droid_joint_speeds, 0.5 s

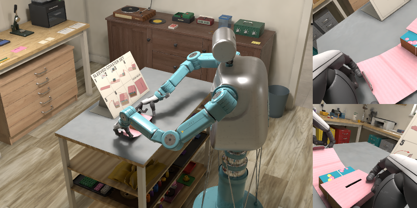R joints 79 38 -98 101 22 -31 97, 548 -35 46, 6 52 -85, 97 18 18, 36, tips 15 11 112, 15 82 113, 6 43 75. L joints 54 24 -34 76 47 -76 11, 602 175 33, -21 -14 -97, -94 31 16, 37, tips 18 -11 112, 15 -83 113, 6 -43 75. Torso joints 268. Base. Camera -29 1857 1297, 22 -83 -51, -97 -25 -1

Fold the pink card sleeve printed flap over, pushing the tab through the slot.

[0.00, 0.00, 0.00, 0.00, 0.00, 0.00, 0.00, 0.62, 0.000, 0.000, 0.000, 0.000, 0.000, 0.000, 0.000, 0.000, 0.000, 0.00, 0.00, 0.02, 0.00, 0.04, 0.00, -0.03, 0.62, -0.004, 0.000, 0.001, 0.000, 0.002, 0.000, 0.000, 0.000, 0.000, 0.000, 0.000, 0.000, 0.000]
